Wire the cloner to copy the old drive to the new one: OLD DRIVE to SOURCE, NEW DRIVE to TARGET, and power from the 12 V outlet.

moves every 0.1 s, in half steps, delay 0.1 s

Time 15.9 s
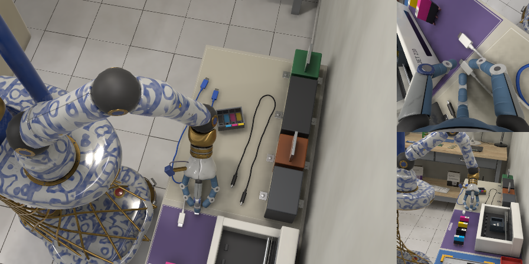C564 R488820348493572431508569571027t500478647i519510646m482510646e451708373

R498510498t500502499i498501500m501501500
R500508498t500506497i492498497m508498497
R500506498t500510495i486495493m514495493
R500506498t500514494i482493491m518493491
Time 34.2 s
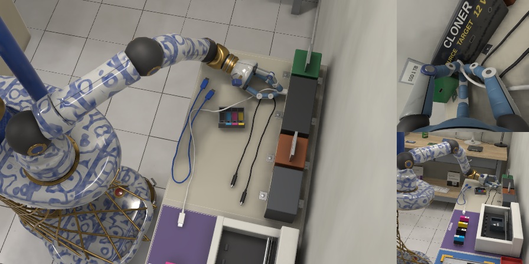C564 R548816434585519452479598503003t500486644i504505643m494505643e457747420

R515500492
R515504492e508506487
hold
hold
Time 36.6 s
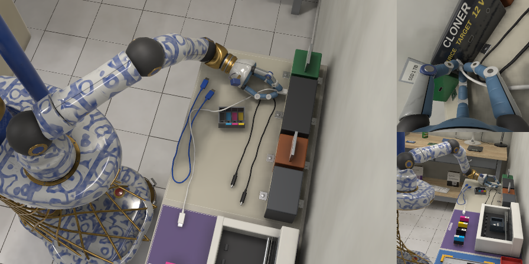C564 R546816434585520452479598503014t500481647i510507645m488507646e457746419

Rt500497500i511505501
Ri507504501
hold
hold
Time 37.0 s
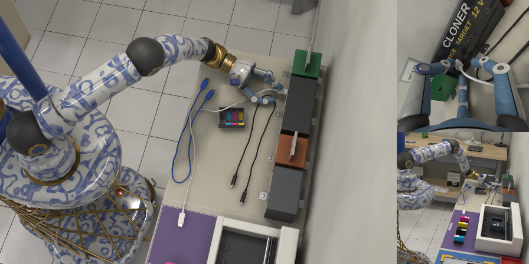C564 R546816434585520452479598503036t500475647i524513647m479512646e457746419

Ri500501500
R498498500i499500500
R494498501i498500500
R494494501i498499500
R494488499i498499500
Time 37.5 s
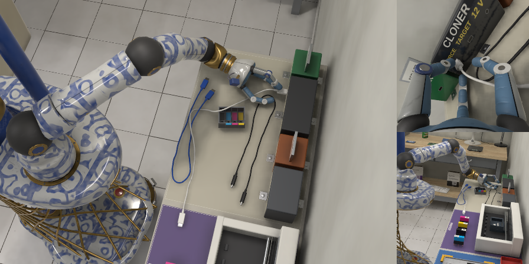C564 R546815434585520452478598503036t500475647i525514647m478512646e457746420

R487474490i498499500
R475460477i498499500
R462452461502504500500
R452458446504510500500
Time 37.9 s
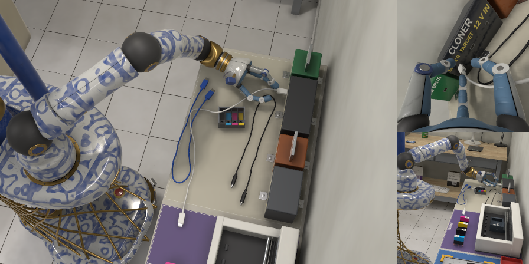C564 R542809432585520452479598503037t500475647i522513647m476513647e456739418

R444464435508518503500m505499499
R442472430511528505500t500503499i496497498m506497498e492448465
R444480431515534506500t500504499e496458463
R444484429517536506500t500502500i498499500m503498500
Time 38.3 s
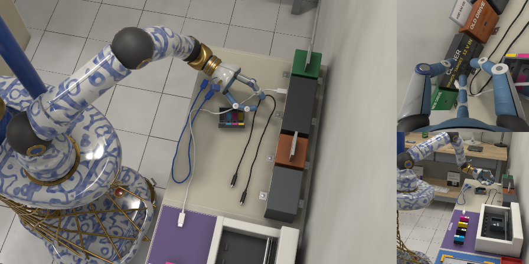C564 R530803418578525442477597512032t500476646i520512646m479512646e454726412

R442488430517536506500t500502500i498499500m503499500
R442490428515536506500t500500501i501501501m500501501
R443494426515536506500t500501500i499500500m501500500
R444494429517536506500t500502499i497499499m503498499
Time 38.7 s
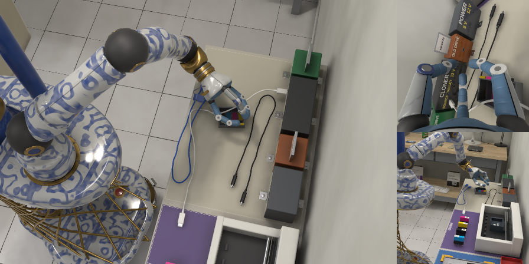C564 R518801403561536429479593529028t500478646i519511646m481511646e452718404

R444496429517536506500t500499500i500500501m500500501
R443498426517538508500e492472451
R444502427517536508500t500499501
R445502425517536506500
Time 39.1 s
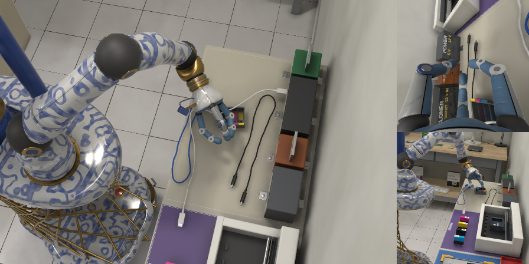C564 R505800388541547422484588545028t500478646i519511647m481511647e450711396

R444504427517536506500
R444506427517536506500
R446508427517536506500
R447508425517536506500
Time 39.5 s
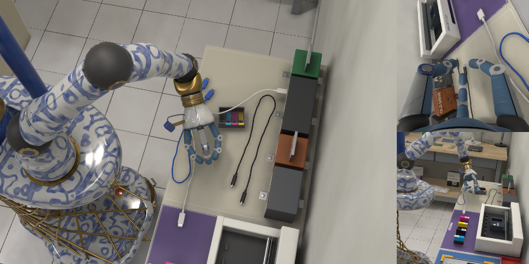C564 R493802373520558421493581558028t500478647i519511647m481511647e446704386

R446510427517534508500
R448514427517534508500
R454516434515532506500
R464518445514528504500e493496457
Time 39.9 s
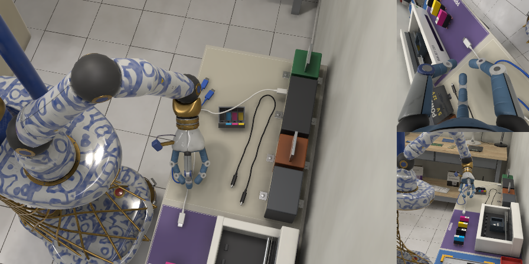C564 R482805358498568426505574568028t500478647i519511647m481511647e442700376

R475518461510520503500e500502466
R487514476506510503500
R493508491502504502500
hold
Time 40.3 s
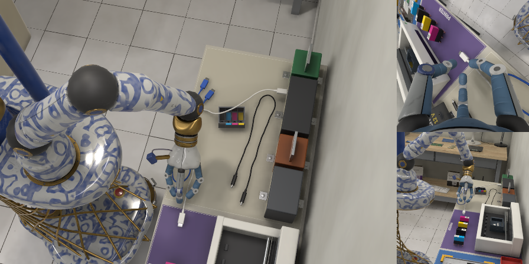C564 R477808351489572431512569571028t500478647i519511647m481511647e441699369

hold
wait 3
R501504492
R502510482
R502520468
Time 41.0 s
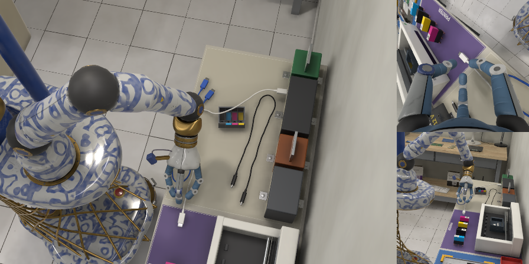C564 R477809350488572431512570571028t500478647i519511647m481511647e442700369

R503528460
R501532458500502498500
R501534462
R500532470
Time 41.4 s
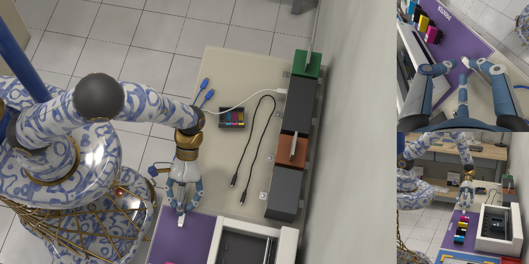C564 R477814343488572431512570571028t500478647i519511647m481511647e444702366

R499528478
R500520486
R499512494t500503500i497498500m503498500
R500508496t500505500i495498500m505498500
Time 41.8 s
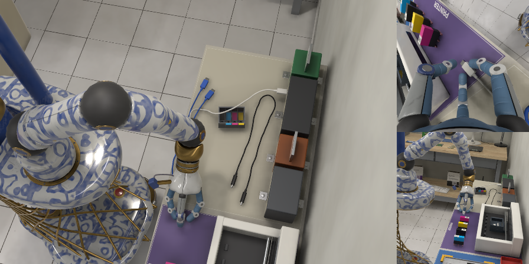C564 R477820338488572431513570571027t500478647i519510647m482510646e447706363

R500508498t500505500
R500508498t500505500i496500501m504500501
Rt500505500i500503501m500503501
R498506498t500501499i498503500m501503500
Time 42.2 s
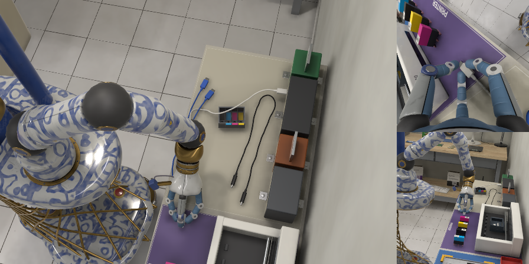C564 R477821338488572431513570571016t500484647i515505646m485505646e448706363

Rt500503498i494500498m506500498
R498506498t500507495i487497494m513497494
R500506498t500513493i481493490m519494490
Ri482494490
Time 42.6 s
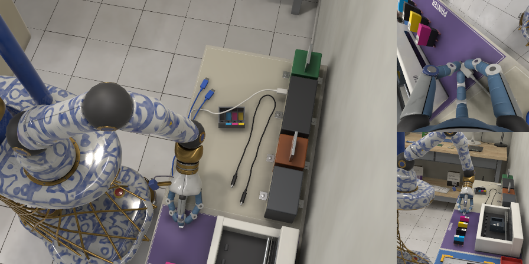C564 R477821338488572431513570571011t500488645i514503645m486503645e448707363

Rt500506497
Rt500503499
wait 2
Ri482496490
R498498500
R498496502m518496490
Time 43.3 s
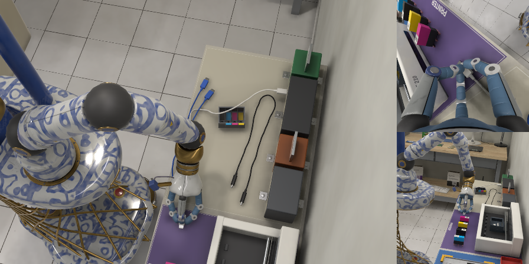C564 R477822337488572431513570571005t500495641i513502645m487501644e448707363

R500490502
R501478504500498500500
R503464506500496500500
R506450513500486500500
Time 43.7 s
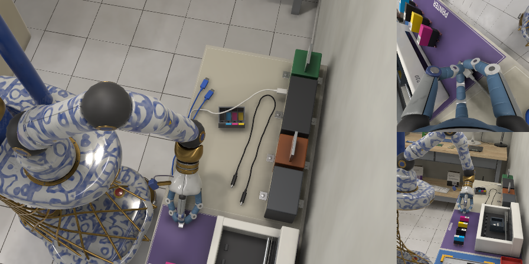C564 R477819338488572431513570571005t500495642i513502645m487501644e447705363

R512442520500474500500i481497490
R516444530500466500500
R522448537500462500500
R527454542500462502500m519497490
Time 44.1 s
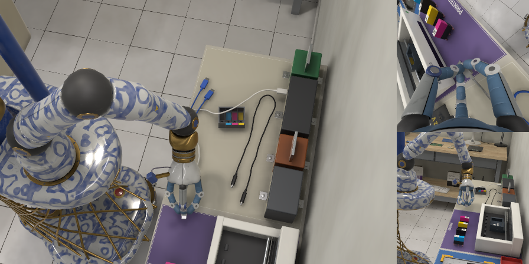C564 R480808342500572430501570572005t500495641i513502645m487501644e438697366

R529458542500462502500
R533464544500462500500
R535470547500462500500
R538474549502462500500
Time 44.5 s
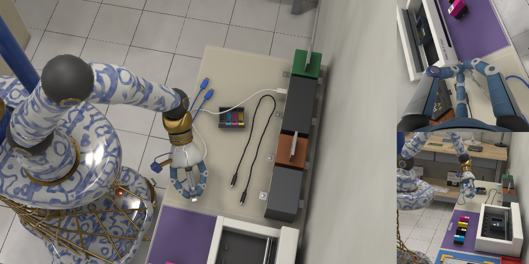C564 R486800351518572433481570569005t500495641i513502645m487502644e430691370

R541476547500462500500
R541482547500462500500
R545484548500460500500
R545486546502462500500e493498495
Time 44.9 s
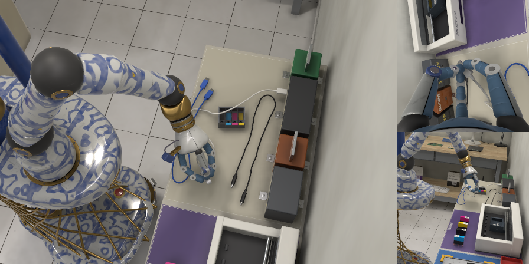C564 R495795361536572440463570561005t500495641i513502645m487502644e426689372

R545488544502462498500
R547494542500462498500
R549496542500460500500
R553498541502460500500
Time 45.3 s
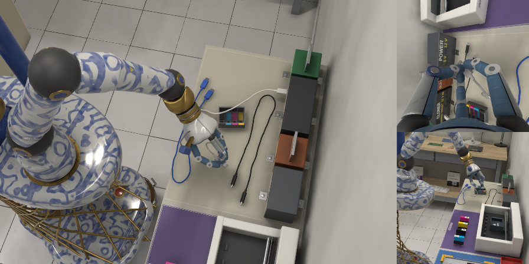C564 R505792371551572452448570549005t500495641i513502645m487502644e426689372

R554498537502462500500m519497490
R554502533500462500500i481497490
R557506529500462498500
R556510523502462498500
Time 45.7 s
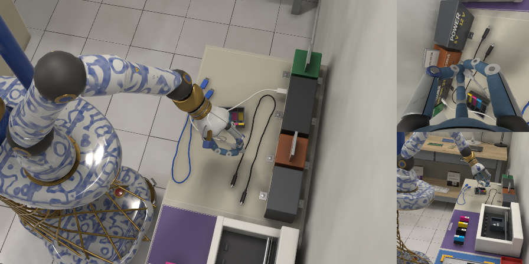C564 R517792379561572468436569532005t500495641i513502645m487502644e428690370

R552510518502466500500
R545510512500476500500
R536510504500488498500
R522508501
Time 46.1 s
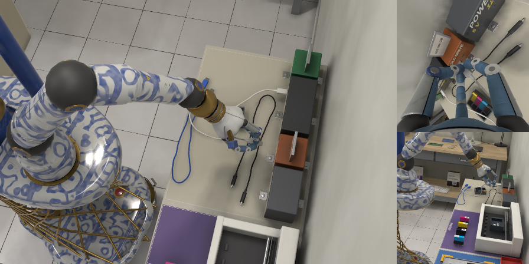C564 R528794384567572483430569517005t500495641i513502645m487502644e434694367

R512504499
Rm520498490
hold
Rt500502499i480498490
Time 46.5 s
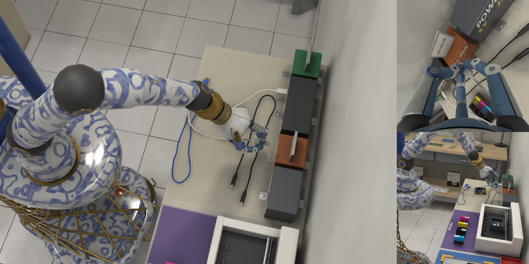C564 R531795384568572484430570516005t500495641i513502645m487502645e436696367

hold
R500500500
hold
hold
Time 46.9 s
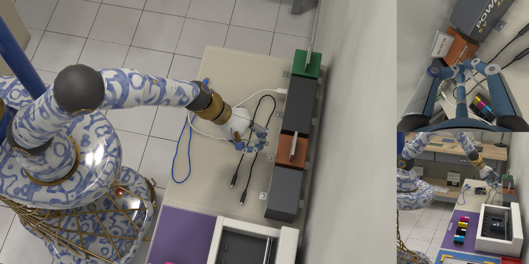C564 R531795384568572484430570516005t500496641i513502645m487502645e436696367

R508500499
R516500498
R531500498
R539500497
R543504495
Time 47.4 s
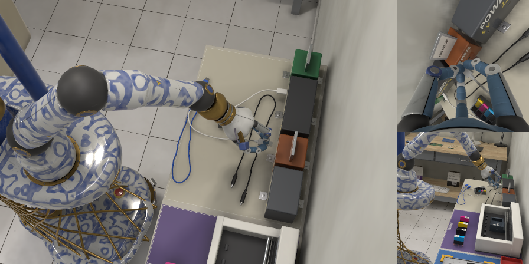C564 R535795384568572484430570516005t500496641i513502645m487502645e438697367

R539510495500498500500
R527512497
R512510497
R504510499
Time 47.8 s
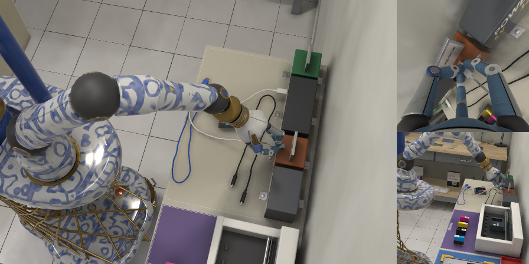C564 R542797383568572485430569516005t500496641i513502645m487502645e443701366

R500508500t500501499
R500508500
R498506500i485498493m515498493
R500506500t500501500i495499498m505499498
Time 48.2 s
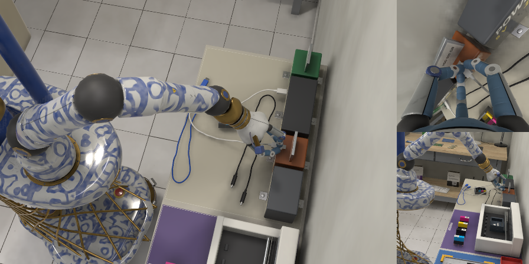C564 R543799383568572485430570515005t500495641i513502645m487502645e444703366

R500506500500500498500t500499500i501500500m500501500
R500508500t500499500i501501500m499501500
R498510500500500496500t500498500i501502500m498502500
R496510500t500498500i502503500m498503500
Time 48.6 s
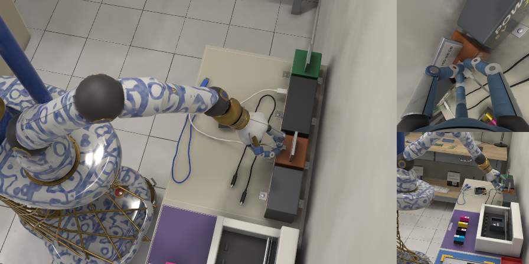C564 R543800383569571485431571516007t500494641i515501645m486501644e445703366

R494512501498500498500t500496501i503505501m496505501
R492512501498500498500i504506501m496506501
R492512503t500497500i504507502m496507502
Ri504508503m496508503
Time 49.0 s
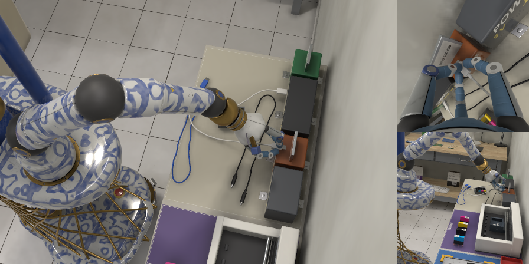C564 R542800383571569484433573515012t500490642i516500643m485500643e445703366

R500508500500500500500t500501499i504507503m497506503
Rt500503499m499502502
Ri504506503m501498500
Rt500504498i504506503m502496499
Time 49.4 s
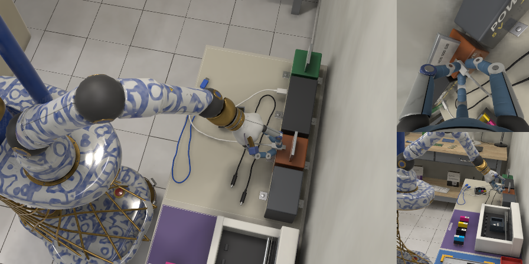C564 R541801383571568484434573515018t500487643i517504644m481508646e445703366

Rt500505498i504506503
hold
Rt500505498i505506503
Rt500506498m502498499
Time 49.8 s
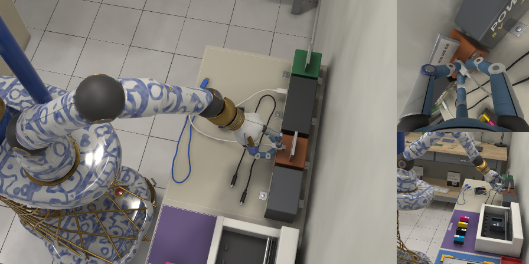C564 R541801383572568484434573515017t500487643i517505644m482506646e445703366

R500510498499500496500t500506497i499497500
R500514498499500492500t500507497i496495499m502497499
R502514500499500494500t500494503i494499500m504502501
R502512500500500498500t500493503i493500500
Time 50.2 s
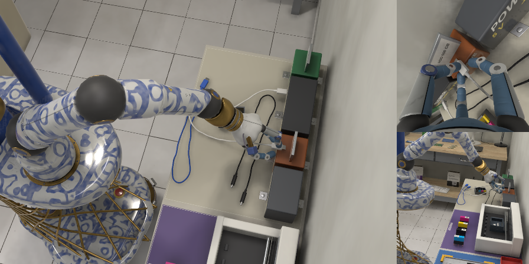C564 R541801383574565483436576514019t500487643i520508646m483505645e445703365

Rt500494503m504502501
Rt500497502i495498500m504499501
Rt500499500i496497500m504498500
Rt500503498i497497498m503498498
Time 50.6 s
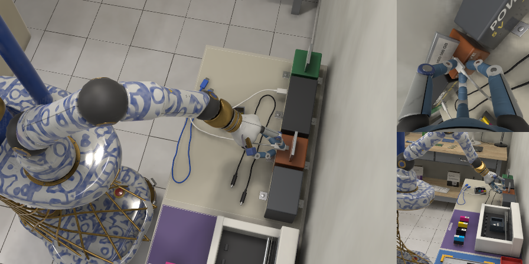C564 R541802383575564483437577514019t500478647i513508647m487508647e446704365

Rt500507497i495496496m506497496
hold
Rm503497498
Rt500507498i497497498m503496498
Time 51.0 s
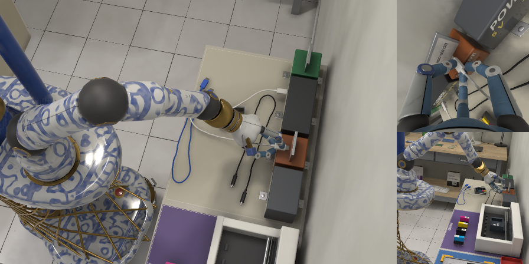C564 R541802383575564483437577514014t500479646i510507645m491507645e446704365

R500500500500500498500i496496498m504496497
R498496500499500494500t500508497i495495497m505495496
R490488501496500485500t500509497i494495497m506494496
R479476504495500477500t500510496i494495496m506494496
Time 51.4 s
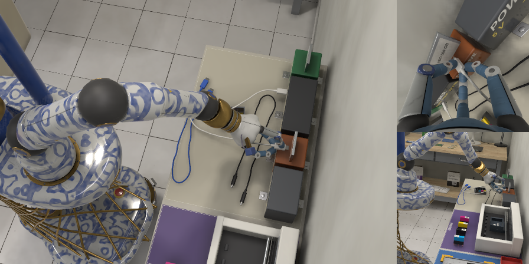C564 R541801383577562483440579514010t500480646i508506644m492505644e446704364

R463480508493500473500t500510496i495496497m506495497
R448496512493500471500t500509496i492495495m508495495
R446522514494500469500t500510496i491494495m509495495
R456544513494498467500t500511495i490494494m510494494
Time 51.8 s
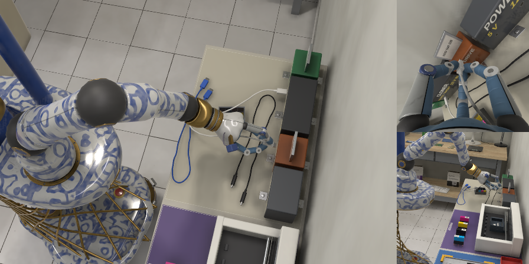C564 R533799385587545480456589510005t500483645i506504643m494504643e445704364

R473558509493498471500i490493494m511493494
R489562505495500475500t500513494i488493492m512492492
R504554499496500481500i487492492m513492492e554582505
R515540496497500490500t500514493i486492491m514492491e534558498
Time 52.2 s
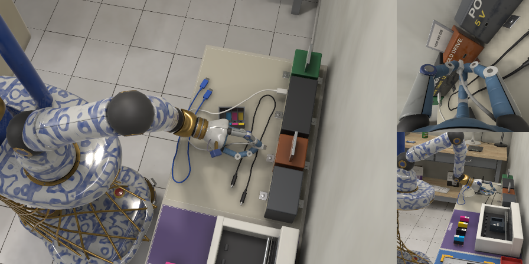C564 R529809386594527479474596506004t500484645i506504643m494504643e457718365

R517524496t500515492i485491490m515491490
R512512497t500516492i484490489m516490489
R508504499t500517491i483490488m517490488
hold
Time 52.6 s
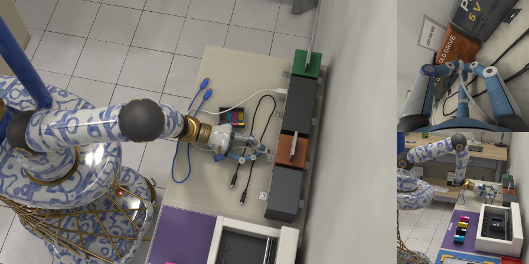C564 R532814385595524479477597505004t500484646i506504643m495504643e462726365

hold
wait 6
R502498498500502498500t500522487i477487481m522486481
R506498497498504498500t500524486i476486480m524486480
R511500495498506498500
